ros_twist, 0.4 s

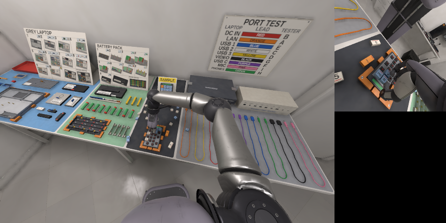R 458 9 34, 15 -5 -99, -93 32 -16, 14, tips 14 21 91, 14 58 92, 5 37 62, -8 34 55. Base. Head -8 52. Camera 126 -11 609, 61 -9 -79, -14 -99 0

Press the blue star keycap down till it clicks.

twist: {linear: {x: 0.001, y: -0.001, z: -0.021}, angular: {x: 0.00, y: 0.00, z: 0.00}}
gripper: {position: 0.014}
thumb: {thumb_x: 0.000, thumb_y: 0.000, thumb_z: 0.000}
index: {index_x: 0.000, index_y: 0.000, index_z: 0.000}
middle: {middle_x: 0.000, middle_y: 0.000, middle_z: 0.000}
ring: {ring_x: 0.000, ring_y: 0.000, ring_z: 0.000}
cmd_vel: {linear: {x: 0.000, y: 0.000}, angular: {z: 0.000}}
head: {pan: 0.00, tilt: 0.00}
